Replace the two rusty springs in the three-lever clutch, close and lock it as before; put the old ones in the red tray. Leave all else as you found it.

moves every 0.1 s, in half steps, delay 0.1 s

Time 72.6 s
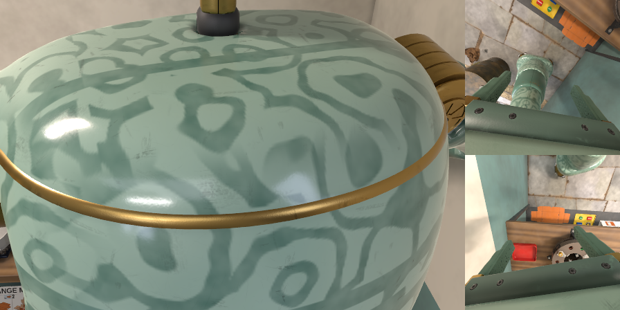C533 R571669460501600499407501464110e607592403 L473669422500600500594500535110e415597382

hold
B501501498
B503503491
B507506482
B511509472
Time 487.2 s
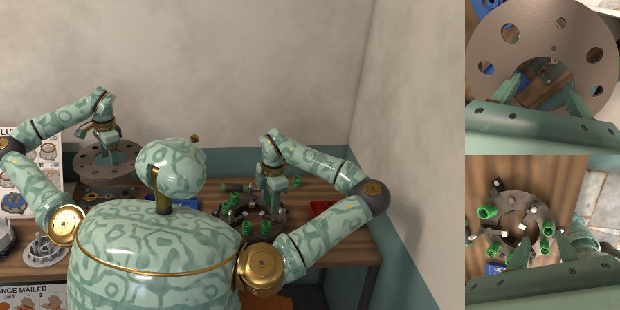C533 R531712505499600499540500408046e585665456 L404703546499600500444500583078e347667505

R541470598
R541474600501500497500
R541474598
R541472598
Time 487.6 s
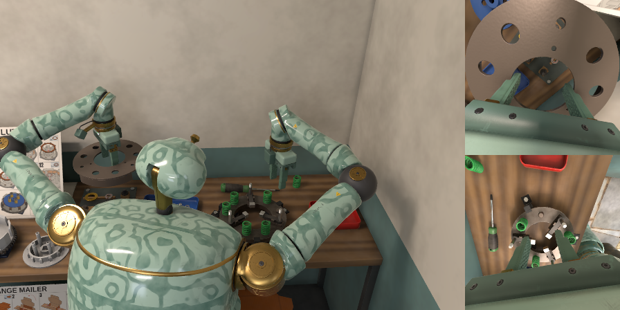C533 R539705526499600498540499409046e578660464 L404703546499600500444500583078e347667506

R543474600
R538476591504500499500
R524486553
R510494518
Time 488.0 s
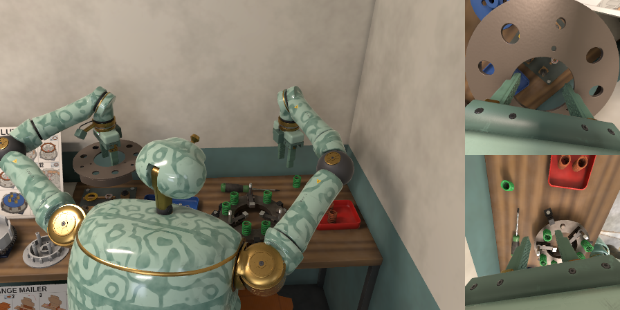C533 R547700545499600499540499409046e566657475 L404703546499600500444500583078e347667506

hold
hold
hold
hold
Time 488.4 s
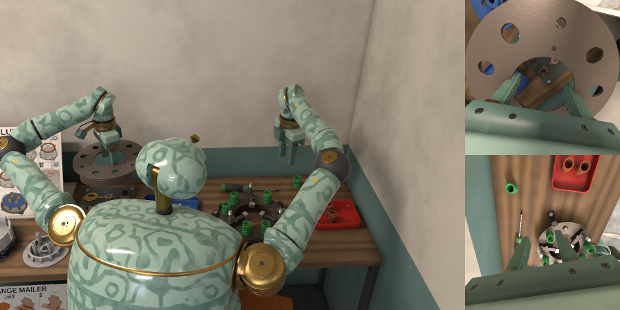C533 R547700546500600500541500409046e565657477 L404703546499600500444500583078e347667506

hold
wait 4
B500499501
B501497503
B502495504
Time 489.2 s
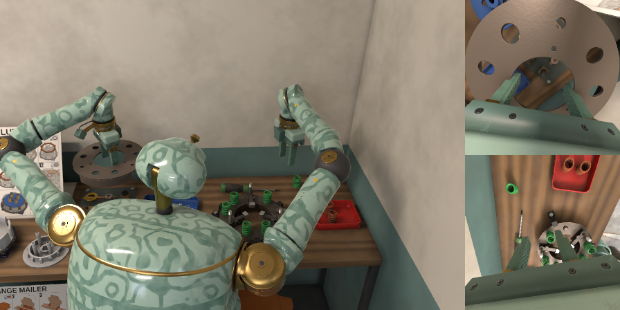C533 R547700546500600500541500409046e565657477 L404703546499600500444500583078e347667505

B502494505
B502493506
B502492508
B502491508
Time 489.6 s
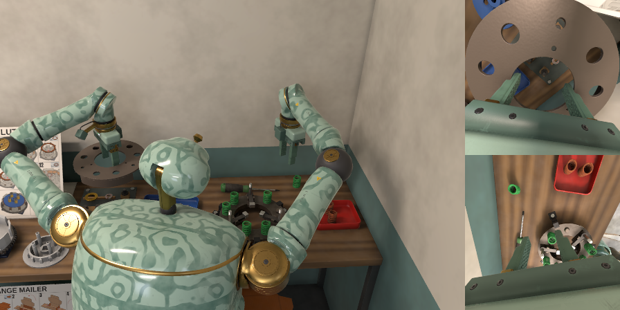C533 R548700548500600500542500409046e566657479 L404703545499600500442500582078e348667504

B503490509
B503489509
B503489509
B503490509
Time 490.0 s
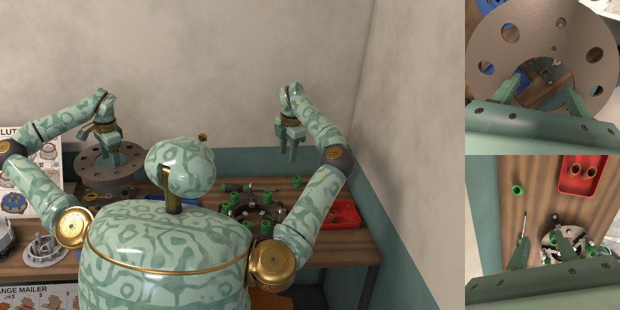C533 R549700551500600500545500411046e569657482 L406703544499600499440500580078e351667500

B503491509
B503491508
B502491507
B502492507
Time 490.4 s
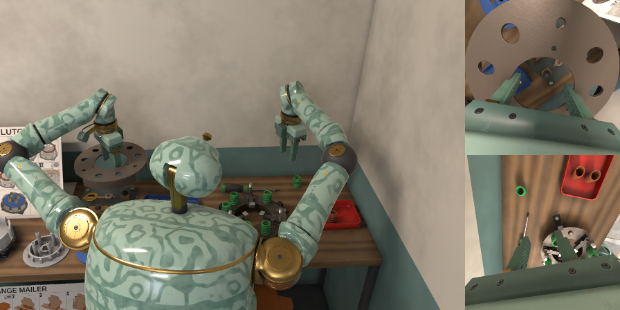C533 R549700553500600500547500412046e571657485 L406703543500600500438500579078e352667499

B502494506
B502495505
B501496503
hold
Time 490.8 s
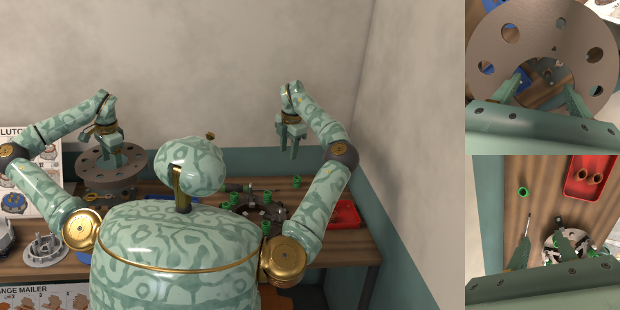C533 R549700555500600500548500412046e573657487 L407703542500600499437500578078e354667497

hold
hold
hold
hold
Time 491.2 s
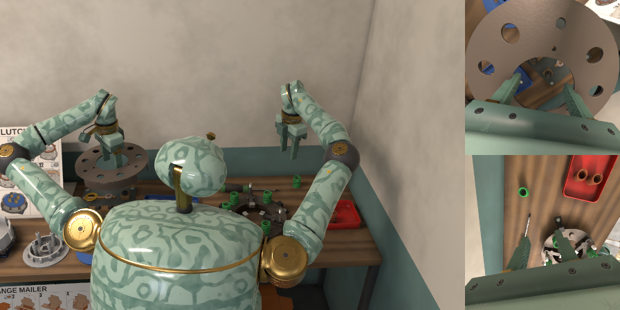C533 R550700554500600500548500412046e573657487 L407703542500600500437500578078e354667497

L501498496
hold
hold
L501486497
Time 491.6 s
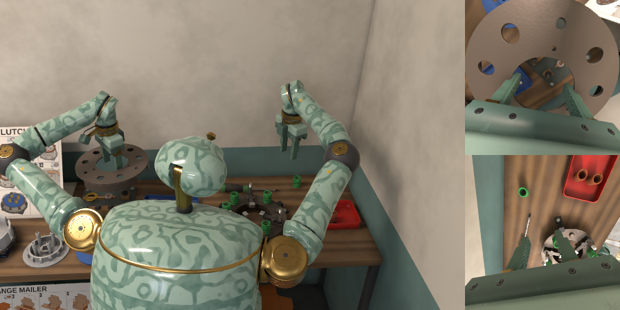C533 R550700554500600500548500412046e573657487 L407705542499600500437500578078e354668497

hold
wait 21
B500500501
B500500503
B500499507
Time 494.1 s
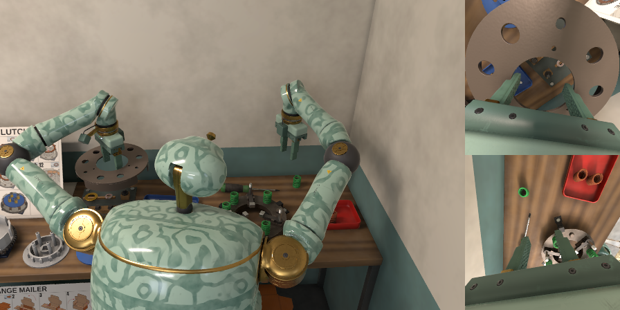C533 R549700555500600500548500412046e573657487 L407704542499600500437500577078e353667496

B500499511
B500498514
B500498515
B500498516
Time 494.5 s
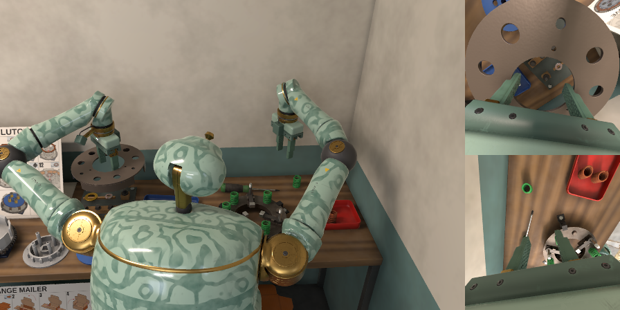C533 R546700557500600500551500414046e571657490 L403704540499600499435500576078e352667493

B500498516
B500498515
B500499513
B500499510
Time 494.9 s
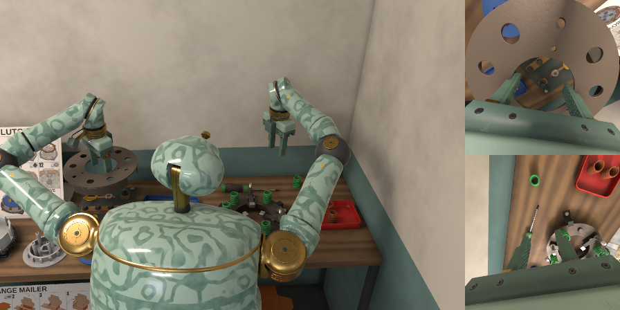C533 R540700560500600500555500416046e568657494 L398704537500600499431500573078e349667488

B500499506
hold
hold
hold
